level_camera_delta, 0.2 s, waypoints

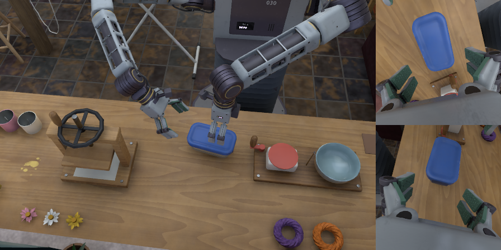R -67 967 622, 63 74 -21, -33 1 -95, 104. L 80 914 569, -1 100 0, 31 0 95, 112. Camera 1913, -3 84 54, 100 3 0

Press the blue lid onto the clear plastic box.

done
